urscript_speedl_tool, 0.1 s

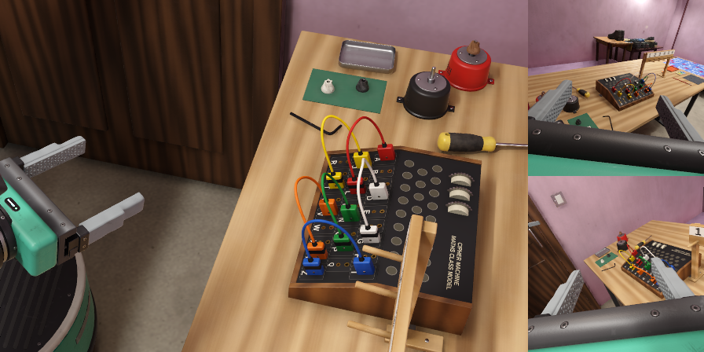R -158 569 545, 68 14 72, 70 14 -70, 89. L -78 558 1281, 62 7 -78, -79 7 -61, 110. Camera 925, 2 72 69, 100 -2 0

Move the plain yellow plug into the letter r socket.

speedl(in_tool([-0.073, -0.038, 0.159, -0.37, -0.14, 0.08]), a=5) # right
rq_move(73) # right
speedl(in_tool([0.000, 0.000, 0.000, 0.00, 0.00, 0.00]), a=5) # left
rq_move(0) # left
